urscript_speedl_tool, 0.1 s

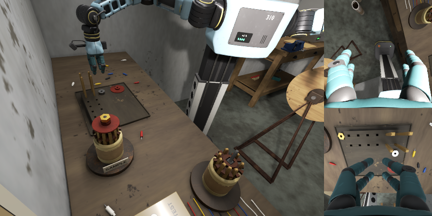R -263 363 686, 1 100 -1, -53 1 85, 18, tips 19 -17 131, 19 17 131, -19 17 131, -19 -17 131. L 588 131 443, 0 100 0, -100 0 -7, 112, tips 19 66 131, 19 -66 131, -19 -66 131, -19 66 131. Base. Camera 1390, 7 63 77, 99 -11 0

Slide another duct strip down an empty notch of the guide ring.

speedl(in_tool([0.021, 0.068, 0.064, -0.01, 0.01, -0.03]), a=5) # right
rq_move(212) # right
set_thumb([0.000, 0.000, 0.000]) # right
set_index([0.000, 0.000, 0.000]) # right
set_middle([0.000, 0.000, 0.000]) # right
set_ring([0.000, 0.000, 0.000]) # right
speedl(in_tool([0.000, 0.000, 0.000, 0.00, 0.00, 0.00]), a=5) # left
rq_move(0) # left
set_thumb([0.000, 0.000, 0.000]) # left
set_index([0.000, 0.000, 0.000]) # left
set_middle([0.000, 0.000, 0.000]) # left
set_ring([0.000, 0.000, 0.000]) # left
set_base([0.000, 0.000, 0.00])
